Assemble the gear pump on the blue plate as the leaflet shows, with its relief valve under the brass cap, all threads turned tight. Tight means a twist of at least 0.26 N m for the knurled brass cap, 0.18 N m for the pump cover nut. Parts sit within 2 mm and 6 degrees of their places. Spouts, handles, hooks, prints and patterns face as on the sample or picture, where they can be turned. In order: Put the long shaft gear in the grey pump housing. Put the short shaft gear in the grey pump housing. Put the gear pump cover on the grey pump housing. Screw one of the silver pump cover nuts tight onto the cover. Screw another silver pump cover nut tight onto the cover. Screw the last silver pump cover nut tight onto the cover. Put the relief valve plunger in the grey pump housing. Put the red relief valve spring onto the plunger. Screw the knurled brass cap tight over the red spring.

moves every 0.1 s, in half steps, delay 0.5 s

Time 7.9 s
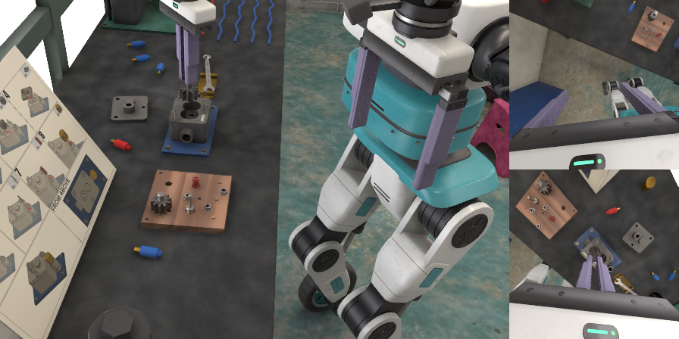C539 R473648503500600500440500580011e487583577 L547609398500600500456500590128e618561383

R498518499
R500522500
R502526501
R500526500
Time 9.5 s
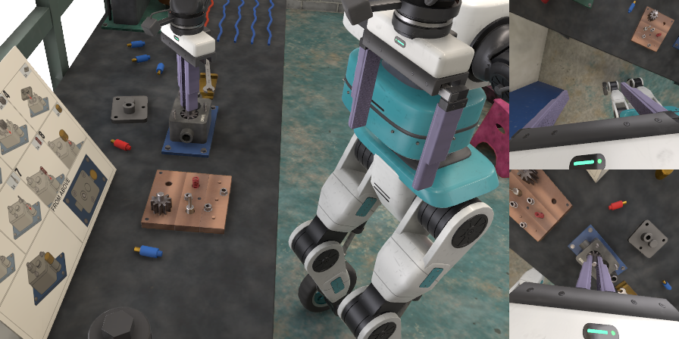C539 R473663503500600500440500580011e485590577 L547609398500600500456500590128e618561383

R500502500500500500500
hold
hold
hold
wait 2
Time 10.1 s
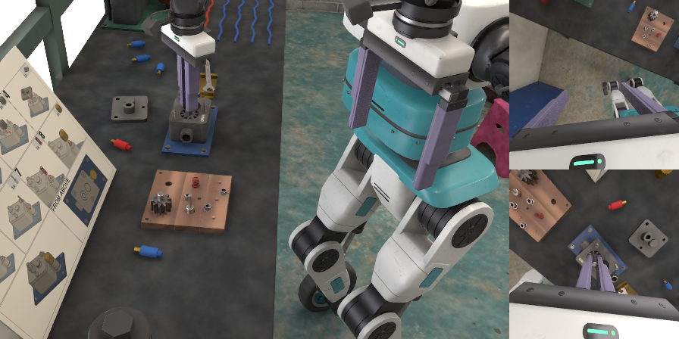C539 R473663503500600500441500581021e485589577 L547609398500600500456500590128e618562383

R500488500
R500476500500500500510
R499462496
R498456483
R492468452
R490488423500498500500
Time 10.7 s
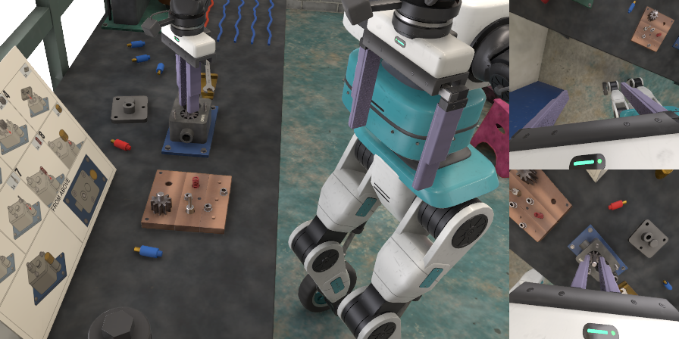C539 R473663503500600500441500581022e486588577 L547609398500600500456500590128e618562383

R488504408
R489510406500498500500
R489512406
R487514405e506504402
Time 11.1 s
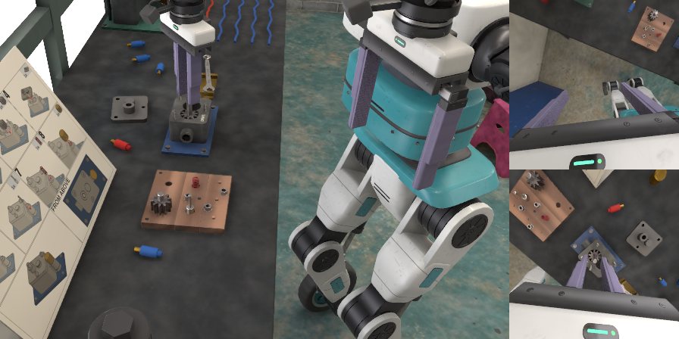C539 R473655500500600500441500581032e485585572 L547609398500600500456500590128e618561383

R487514403498498501500
R487514403
R485514405
R486516407499498502500
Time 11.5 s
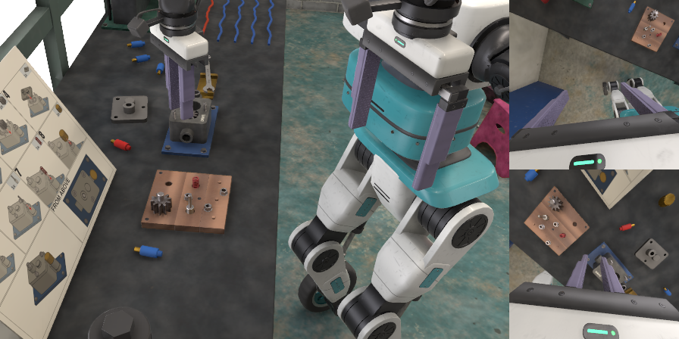C539 R470656480501600501440500580032e483586551 L547609398500600500456500590128e618561383

R489520420
R491522435
R490520460
R493518479
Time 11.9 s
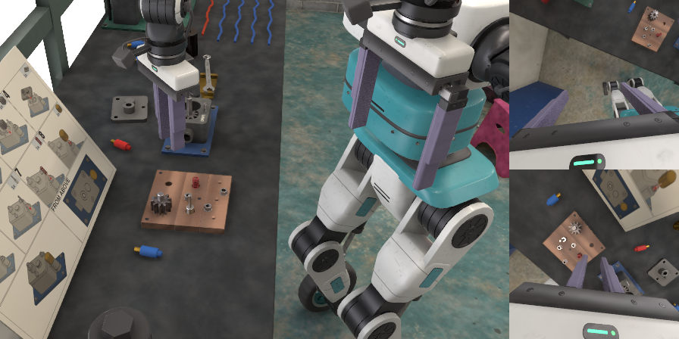C539 R468659459501600501439500579032e488589528 L547609398500600500456500590128e618561383

hold
R498504499
hold
hold
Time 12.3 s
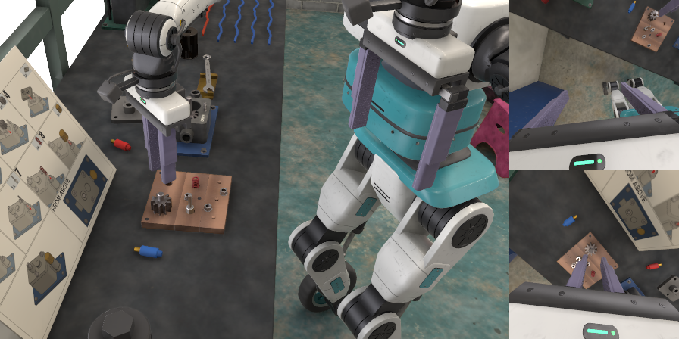C539 R466663443501600501438500579032e498595510 L547609398500600500456500590128e618561383

R498508499500498500500
R498518499
R498528499
R500530500
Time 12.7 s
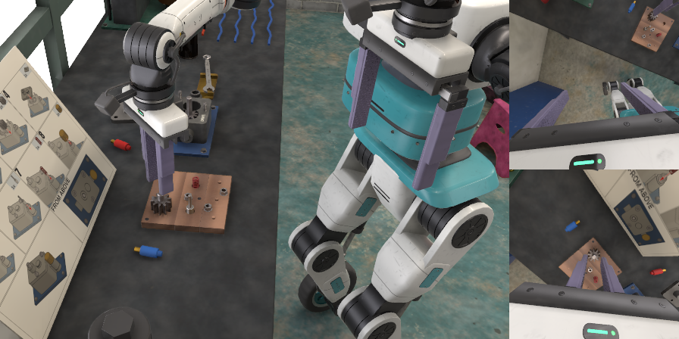C539 R465665441500600500438500579032e498596509 L547609398500600500456500590128e618561383

R501526498
R501518498
R500510500
hold
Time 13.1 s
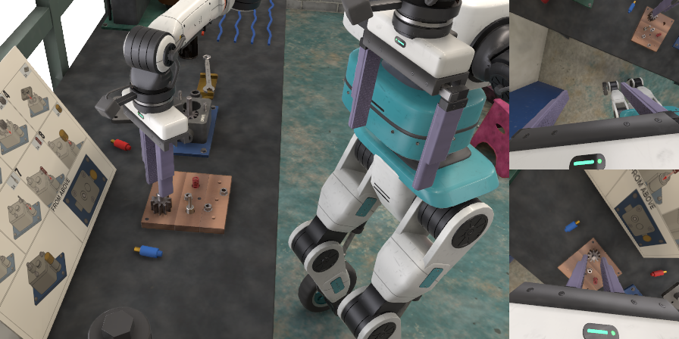C539 R465667441500600500438500578032e498598508 L547609398500600500456500590128e618561383

R500500500
R500500500500500500468
hold
hold
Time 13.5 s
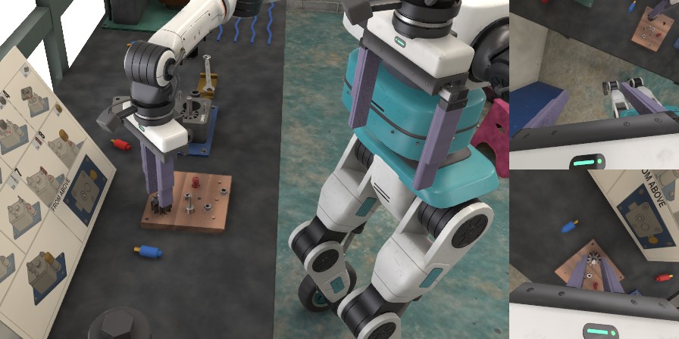C539 R465672441500600500438500578032e498601508 L547609398500600500456500590128e618561383

hold
hold
hold
hold
hold
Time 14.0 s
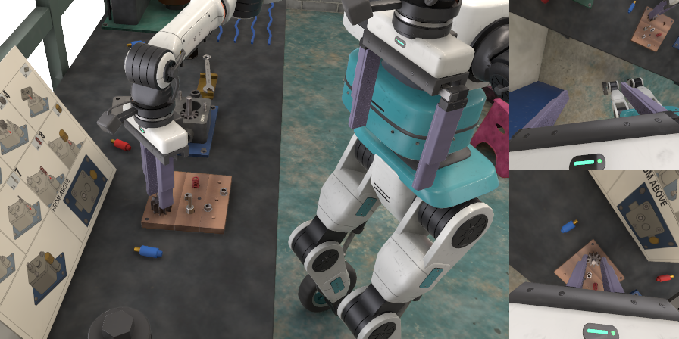C539 R465673441500600500438500578013e498601508 L547609398500600500456500590128e618561383

R500490500
R502478501
R501468504
R501462511500498500500
R503458534500494500500
R508456560500492500500
R509454579498490499500
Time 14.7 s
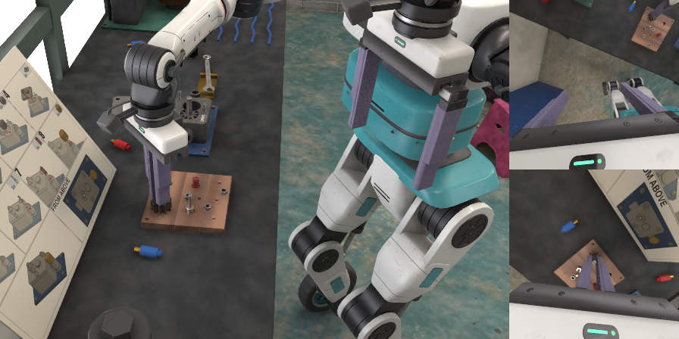C539 R465671441500600501438500578011e498599508 L547609398500600500456500590128e618561383

R511456588501490498500
R512458591501490498500
R514460593501490498500e482468597
R512460592502490499500e491470593
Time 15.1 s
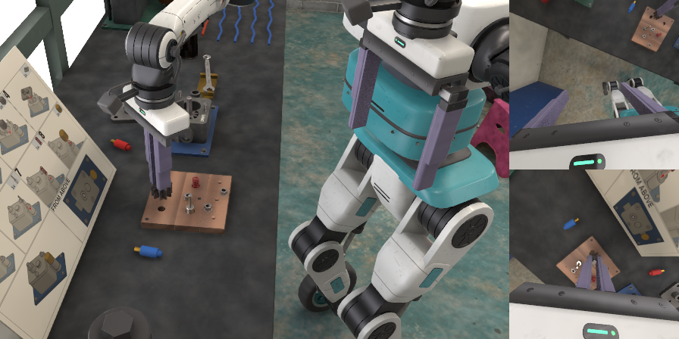C539 R466663446499600500435499576011e492593519 L547609397500600500456500590128e618562383

R512460592502490499500e497476588
R512460591501490498500
R512462592501490498500
R512464592502490499500
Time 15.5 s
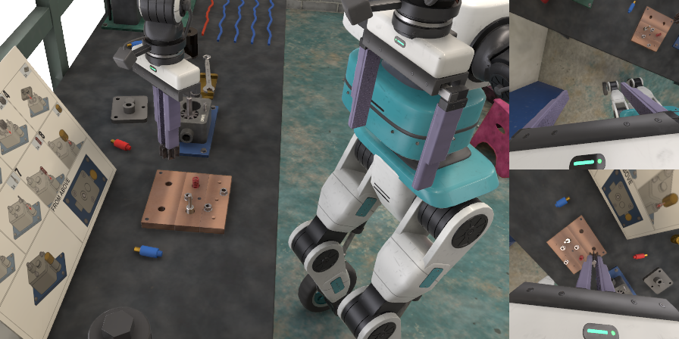C539 R468654466499600499430500571011e485585542 L547609398500600500456500590128e618562383

R512468592502490499500
R511492590502490499500
R509522581500490500500
R506546555500492500500e513522558
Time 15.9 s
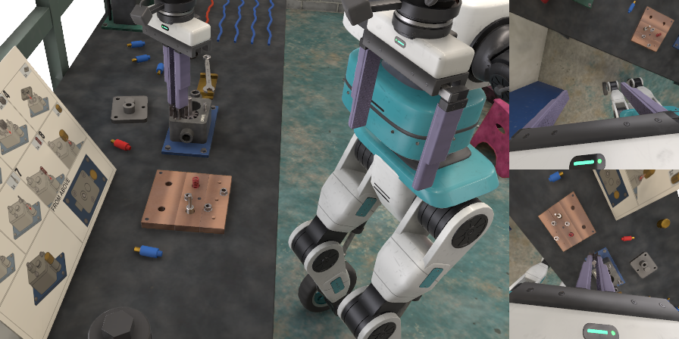C539 R471645486500600499425500566011e485581563 L547609398500600500456500590128e618562383

R505556526502494499500
R502546509502494499500
R499528502
R500512500
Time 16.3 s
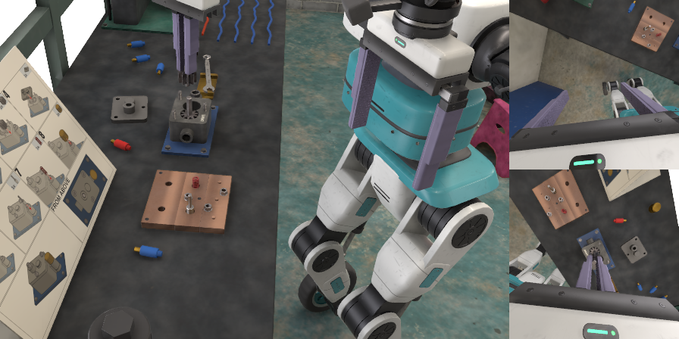C539 R473641506500600500420500560011e488583581 L547609398500600500456500590128e618562383

hold
hold
hold
R500506500
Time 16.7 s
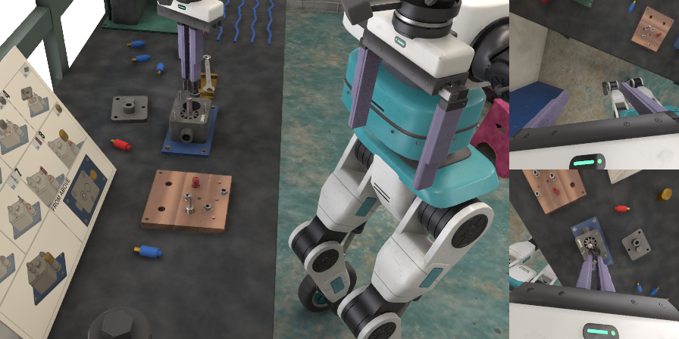C539 R474652511500600500417500556011e489587585 L547609397500600500456500590128e618561383

R498514499
R498520499
R500522500
R500524500
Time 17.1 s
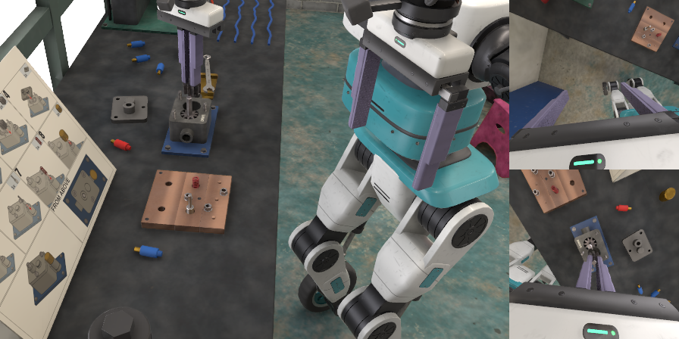C539 R474653511500600500417500556011e488587585 L547609398500600500456500590128e618561383

R500526500
R500524500500498500500
R500522500
R502522501
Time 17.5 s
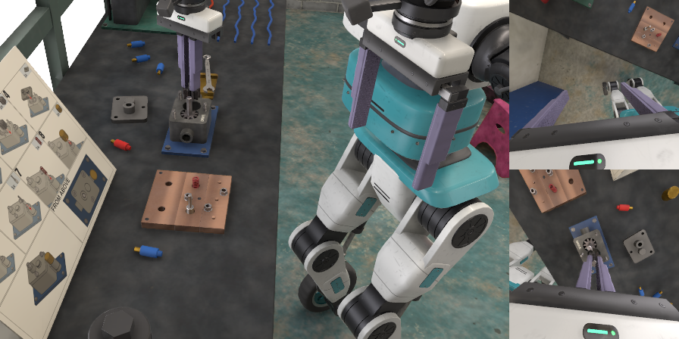C539 R473657511500600500417500556011e488589585 L547609398500600500456500590128e618561383

R500522500
R500518500
R500516500
hold
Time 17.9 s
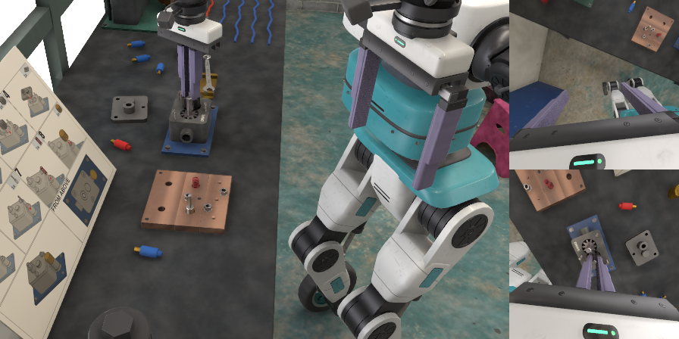C539 R473662511500600500416500555011e488591585 L547609398500600500456500590128e618561383

R500502500
hold
hold
R500502500500500500511
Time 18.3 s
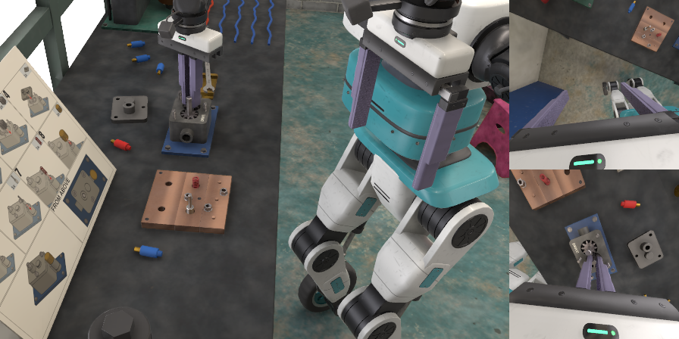C539 R473667511500600500416500555011e487593585 L547609398500600500456500590128e618561383

hold
hold
hold
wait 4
R500488500
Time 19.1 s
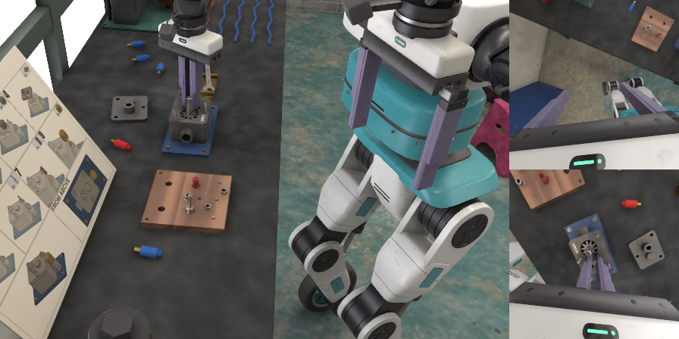C539 R473667511500600500416500555019e487593585 L547609398500600500456500590128e618561383

R498476501500502500540e503484503
R484462506500514500540
R468456512500528500540
R442468523500538500540
R421484532500544500540
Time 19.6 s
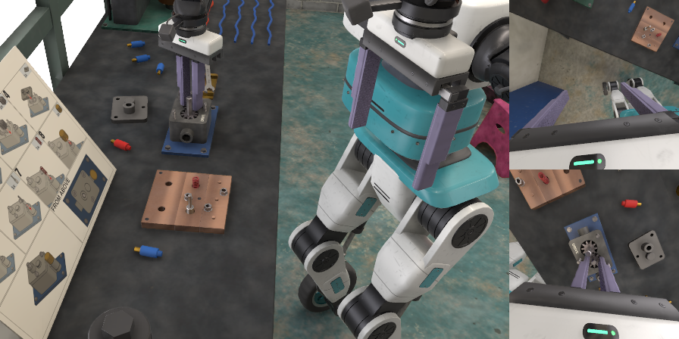C539 R474667511500600500416500555022e487593585 L547609398500600500456500590128e618561383

R411498536500548500540
R411508536500550500540
R413518536499548502537
R420528534501546502500
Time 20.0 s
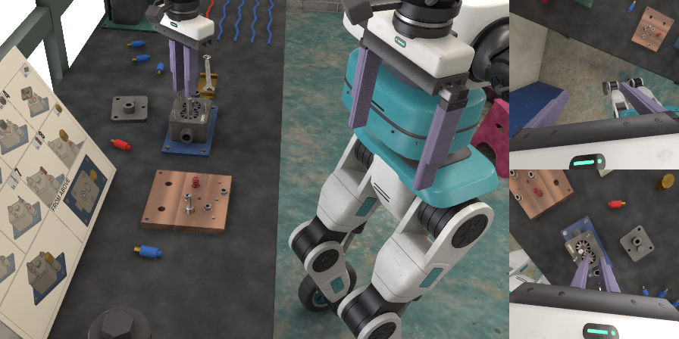C539 R466658514500600500428500570045e488590586 L547609398500600500456500590128e618561383

R439542525501542502500e492508483
R461548514499534502500
R479538507499524502500
R493526502499514502500
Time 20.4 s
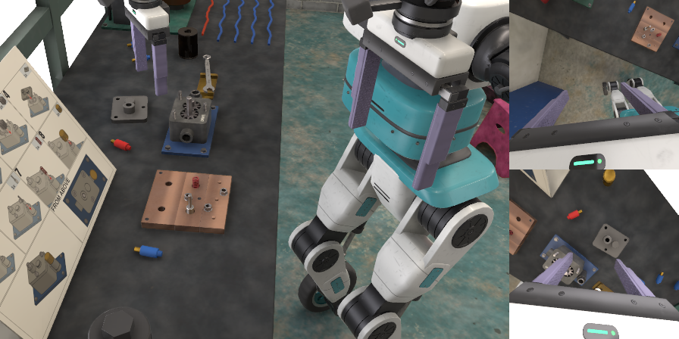C539 R446660522501600500459501591121e488592585 L547609398500600500456500590128e618561383

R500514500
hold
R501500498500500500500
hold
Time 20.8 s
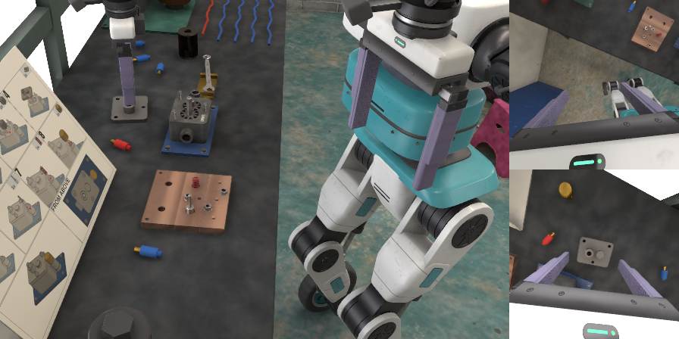C539 R437669526500600500485500599121e486594582 L547609398500600500456500590128e618562383

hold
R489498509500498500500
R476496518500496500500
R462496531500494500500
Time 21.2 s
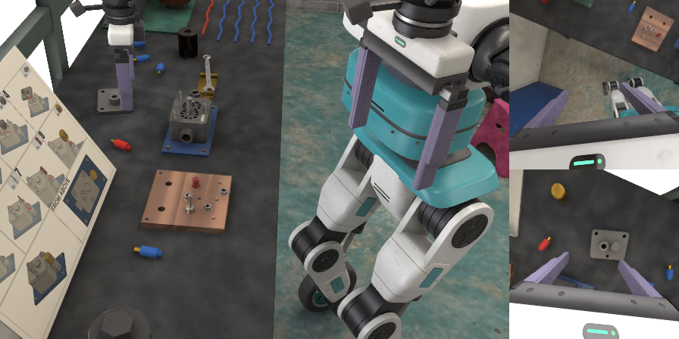C539 R437671526500600500487500599121e486595582 L547609398500600500456500590128e618561383

R455496537502492501500
R462500531502494501500
R476504520500496500500
R489504511
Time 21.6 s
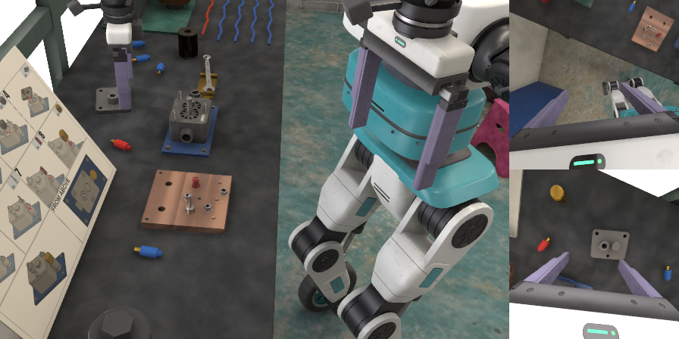C539 R434670528500600500486500599121e486595582 L547609398500600500456500590128e618561383

hold
hold
hold
R499512498
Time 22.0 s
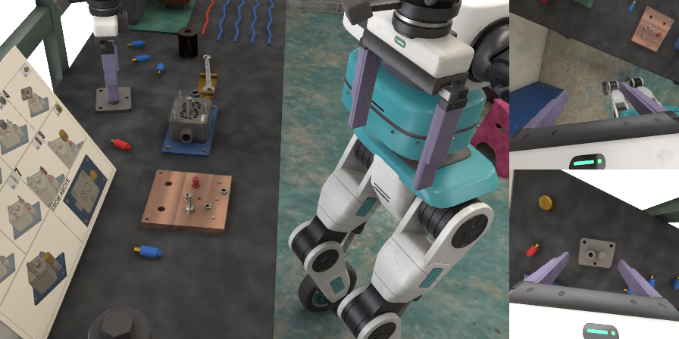C539 R426670534500600500481500598121e485596580 L547609398500600500456500590128e618561383

R499528498
R500540500
R500544500
R500538500
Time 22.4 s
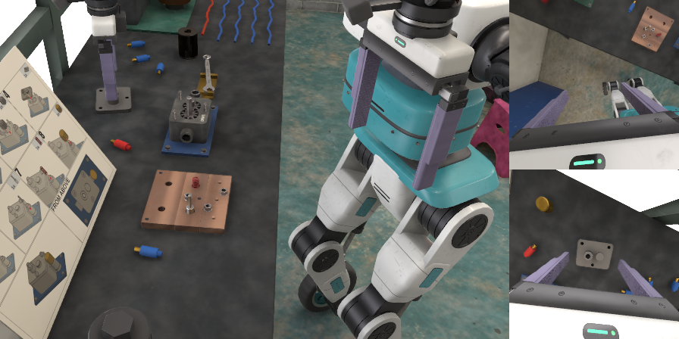C539 R426670535500600500481500598121e485597580 L547609398500600500456500590128e618561383

R500526500
R500512500
hold
hold
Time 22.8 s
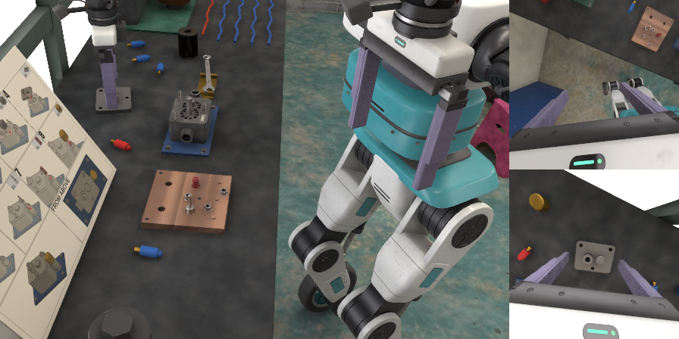C539 R426678535500600500481500598121e485600580 L547609398500600500456500590128e618562383

R500500500500500500460
R500500500500500500460
R500500500500500500460
R500500500500500500460
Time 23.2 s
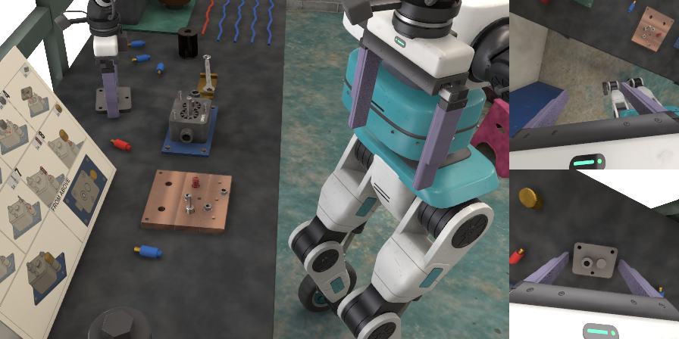C539 R426682535500600500481500598121e485601579 L547609398500600500456500590128e618561383

R500500500500500500460
R500500500500500500490
R500498500500500500490
R500498500500500500490
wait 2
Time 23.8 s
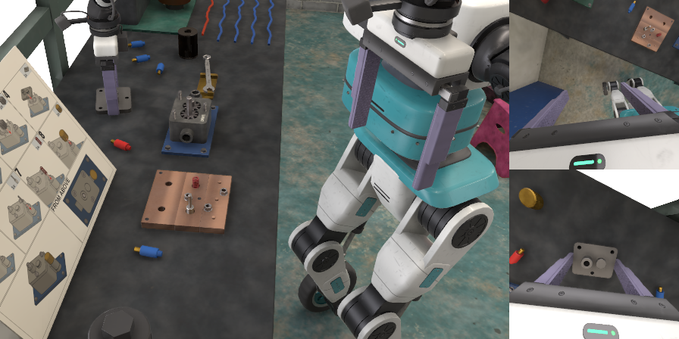C539 R426682535500600500481500598099e485601579 L547609398500600500456500590128e618561383

hold
hold
R500500500
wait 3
R500488500
R501474498
R508454494500504500500
R520438489500508500500
R542430476500510500500
R563432466500510500500e513462522
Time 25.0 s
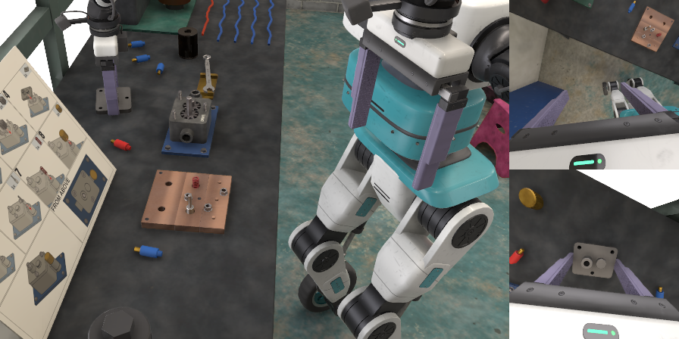C539 R426682535500600500481500598099e485601579 L547609398500600500456500590128e618561383

R576444457500510500500
R584454452501512498500
R587460449499512498500
R588460450499512498500
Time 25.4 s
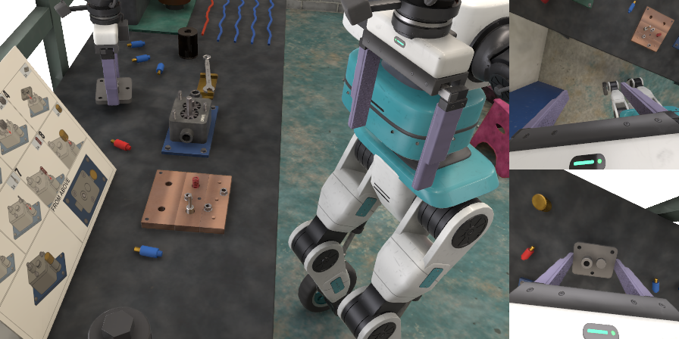C539 R429671533500600500485500599099e486596582 L547609398500600500456500590128e618561383

R588462450499512498500
R587464449501510498500
R579478453501510498500e498476479
R567492460499508498500
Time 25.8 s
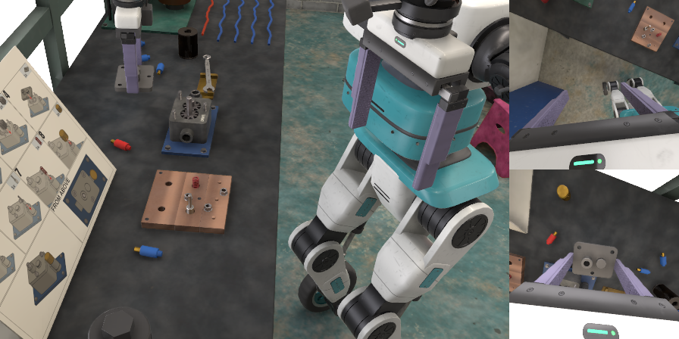C539 R446659523499600500494499600099e488590586 L547609398500600500456500590128e618562383

R544508475499506498500
R522516487
R507512496
R501504498
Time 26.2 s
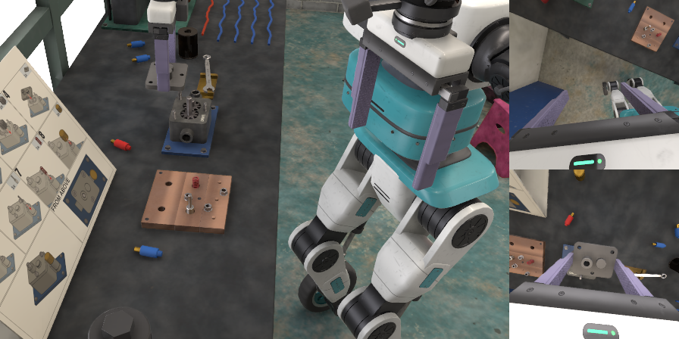C539 R465651512499600500502500600099e488585583 L547609398500600500456500590128e618562383

hold
hold
R500506500
R500514500
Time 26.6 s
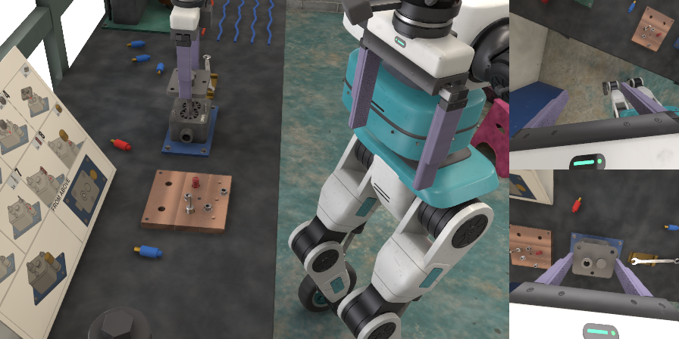C539 R473653507500600500506500600099e488585581 L547609398500600500456500590128e618562383

R500520500500502500500
R499524502
R499524502
R500524500
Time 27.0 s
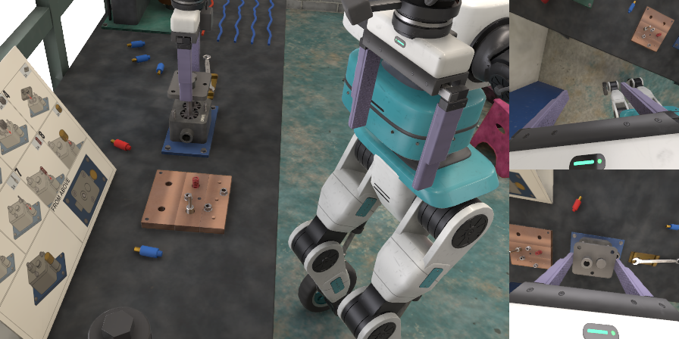C539 R473653507500600500506500600099e488585581 L547609398500600500456500590128e618562383

R500524500
R500524500
R500522500
R500522500
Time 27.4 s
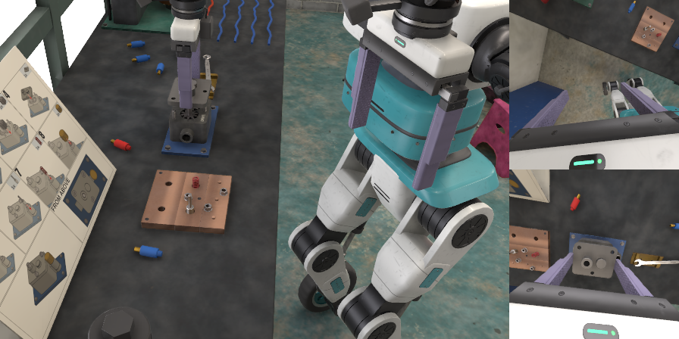C539 R473658507500600500507500600099e487587581 L547609398500600500456500590128e618562383

R500520500
R500516500
R500508500
hold
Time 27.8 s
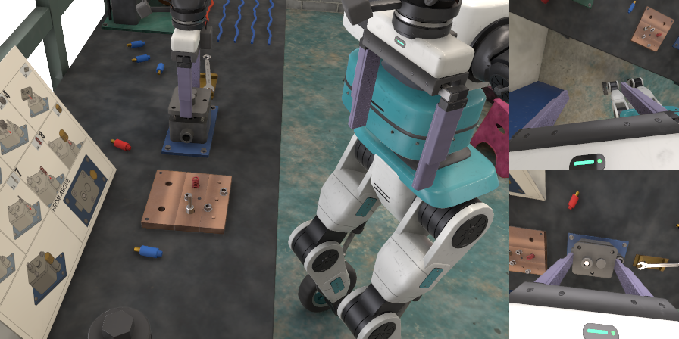C539 R473664507500600500507500600099e487590581 L547609398500600500456500590128e618562383

hold
R500506500500500500515
hold
hold
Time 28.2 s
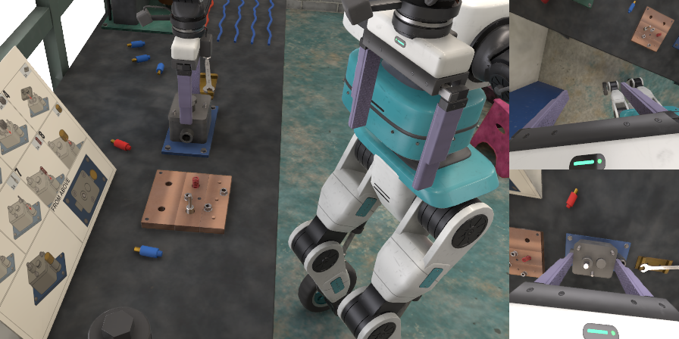C539 R473667507500600500507500600099e486591581 L547609398500600500456500590128e618562383

hold
hold
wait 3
R499492502
R499480502
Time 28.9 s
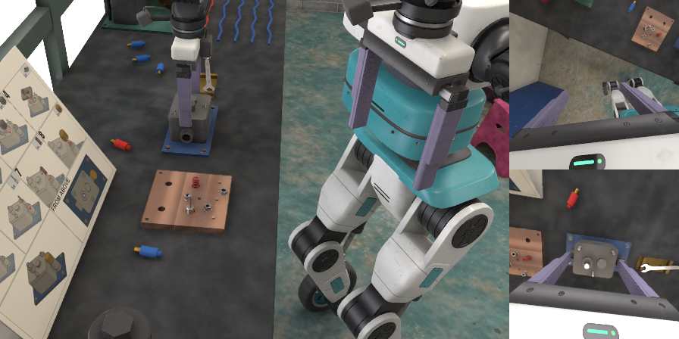C539 R473667507500600500507500600114e486591580 L547609397500600500456500590128e618562383

R500460500e505478504
R501450496500500500460
R504454476500496500460
R509466453500492500460
R513482429500490500500
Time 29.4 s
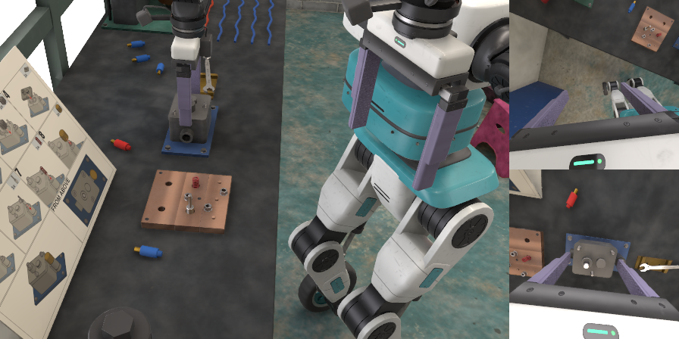C539 R473665507500600500507500600114e486590581 L547609398500600500456500590128e618562383

R517498414500488500460
R520510406500486500460
R518512403500486500465e494498407
R518512403498488501500e500498409
